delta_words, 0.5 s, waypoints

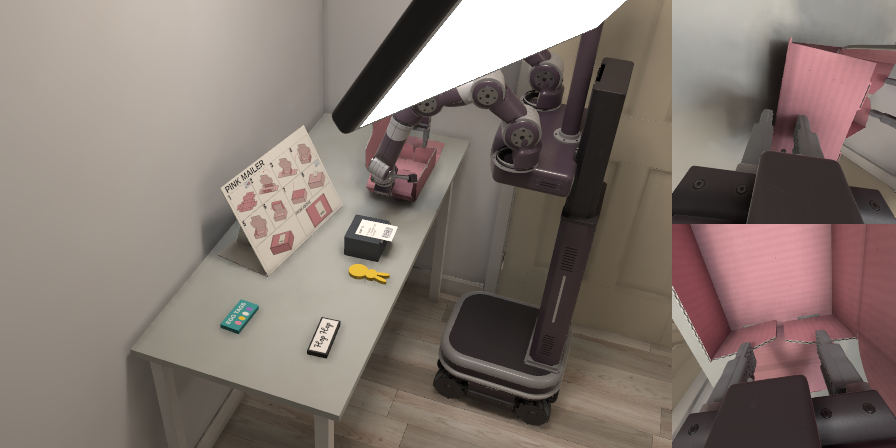R 284 1377 2285, -1 100 0, -93 -2 36, 68. L 178 1385 2004, 18 76 63, 30 -65 70, 26. Base. Camera 1461, 0 61 79, 100 0 0

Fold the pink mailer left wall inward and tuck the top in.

R right 1 down 9 tipaway 0 open 1 L right 21 down 4 away 53 tipnear 6 cw 2 open 33 B500500500
